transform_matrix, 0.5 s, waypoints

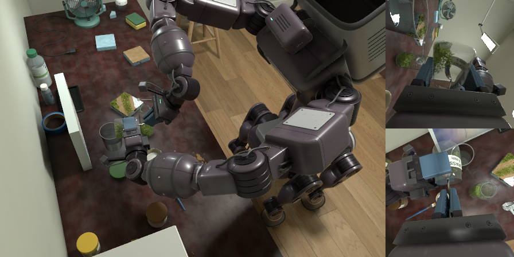R 746 -21 178, 65 -14 -75, -21 -98 0, 7. L 811 -34 150, -12 -99 0, 3 -1 100, 63. Camera 927 662 1015, -28 -56 -78, -92 39 5
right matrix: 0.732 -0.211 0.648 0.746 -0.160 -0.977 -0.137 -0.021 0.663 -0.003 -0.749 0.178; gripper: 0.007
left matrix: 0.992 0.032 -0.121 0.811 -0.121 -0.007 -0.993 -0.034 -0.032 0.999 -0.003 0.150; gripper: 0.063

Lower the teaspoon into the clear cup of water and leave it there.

right matrix: 0.582 -0.218 0.783 0.692 -0.137 -0.976 -0.170 -0.007 0.801 -0.008 -0.598 0.166; gripper: 0.000
left gripper: 0.057
